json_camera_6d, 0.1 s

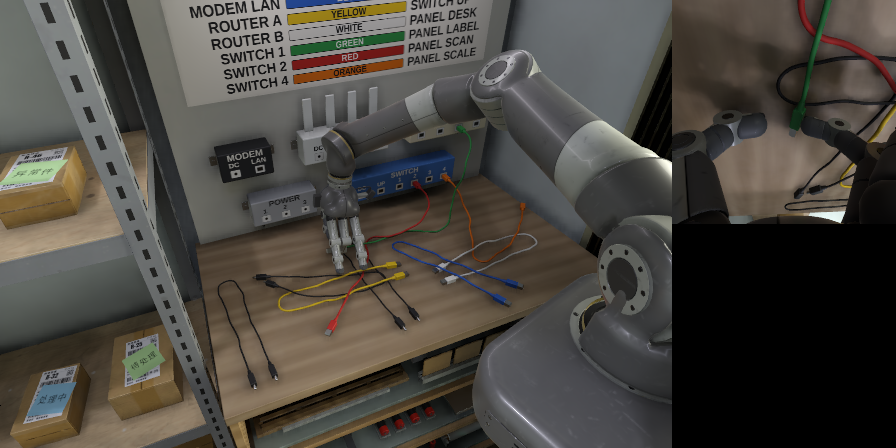R -5 53 1106, -7 86 51, 34 50 -80, 34, tips 0 -30 158, 30 125 157, 0 28 160, -30 122 159. Base. Camera 711, -4 -81 -59
{"arm": {"position": [-0.005, 0.053, 1.106], "rotation": [0.937, -0.114, 0.331, 0.342, 0.499, -0.796], "gripper": 0.034, "thumb": [0.000, -0.030, 0.158], "index": [0.030, 0.125, 0.157], "middle": [0.000, 0.028, 0.160], "ring": [-0.030, 0.122, 0.159]}, "base": [0.000, 0.000, 0.000]}

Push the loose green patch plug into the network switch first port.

{"arm": {"position": [-0.005, 0.050, 1.108], "rotation": [0.937, -0.114, 0.332, 0.343, 0.498, -0.796], "gripper": 0.034, "thumb": [0.000, -0.030, 0.158], "index": [0.030, 0.125, 0.157], "middle": [0.000, 0.028, 0.160], "ring": [-0.030, 0.126, 0.156]}, "base": [0.000, 0.000, 0.000]}
